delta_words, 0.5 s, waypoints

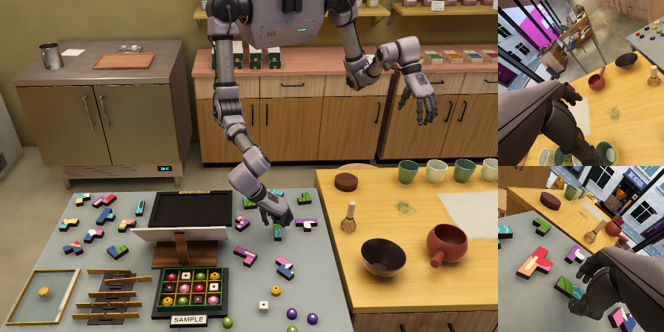R 77 902 972, 0 100 0, 100 0 2, 38, tips 15 20 124, 23 73 126, 5 73 125, -11 40 66, -27 37 60. L 553 642 1228, 0 100 0, -36 0 93, 96, tips 15 12 123, 26 -105 124, 5 -106 125, -16 -106 122, -40 -102 103. Base. Camera 953, -1 57 82, 100 1 0

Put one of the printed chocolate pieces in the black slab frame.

R right 9 down 21 tipaway 0 open 1t500500500i500499500m500500500r500500501 L right 0 B500500500
